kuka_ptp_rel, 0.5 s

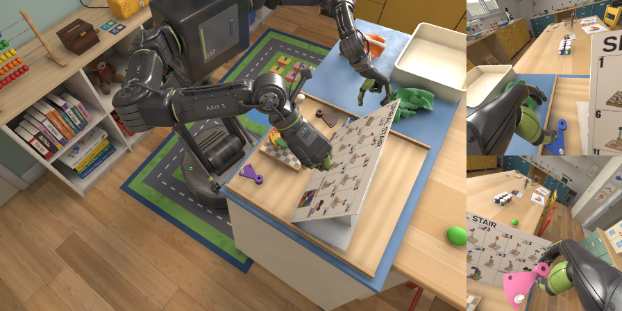R joints 108 37 -92 83 84 -66 47, 609 -145 1099, -1 17 -98, 100 8 0, 23, tips 15 27 124, 24 65 125, 6 65 124, -10 43 56, -22 42 51. L joints 62 61 -70 109 37 -72 104, 551 307 902, 27 -27 -92, -71 -71 1, 63, tips 15 -8 124, 24 -86 126, 6 -86 125, -10 -40 66, -21 -39 59. Torso joints 394. Base. Camera 786 -518 1713, -43 33 -84, 67 74 -6

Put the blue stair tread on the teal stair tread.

R: PTP_REL {A1 0.06, A2 0.04, A3 0.01, A4 0.15, A5 -0.03, A6 -0.05, A7 0.11}
R: GRIP(8.1)
R: SET_thumb({thumb_x -1.3, thumb_y -0.2, thumb_z 0.1})
L: PTP_REL {A1 -3.65, A2 -9.34, A3 -3.42, A4 -7.45, A5 -9.05, A6 -2.19, A7 10.33}
L: GRIP(63.0)
